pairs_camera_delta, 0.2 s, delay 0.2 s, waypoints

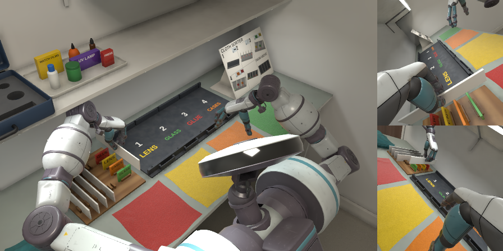R 193 11 1512, -2 77 63, -93 -24 27, 119, tips 21 -14 152, 30 130 154, 6 130 155. L -302 82 1471, -2 78 63, -67 46 -59, 0, tips 22 -48 153, 31 -68 154, 6 -69 154. Base. Camera 1131, 2 -78 -63

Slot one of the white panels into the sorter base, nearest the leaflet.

R: position x=+0 y=+1 z=+0 rotation rx=-0.1 ry=+0.3 rz=+0.4 thumb thumb_x=+0 thumb_y=+0 thumb_z=+0 | L: position x=+40 y=-31 z=+39 rotation rx=+0.3 ry=-0.1 rz=+0.1 grip=-1 thumb thumb_x=+2 thumb_y=-24 thumb_z=-10 index index_x=-2 index_y=+15 index_z=-7 middle middle_x=+0 middle_y=+9 middle_z=-4
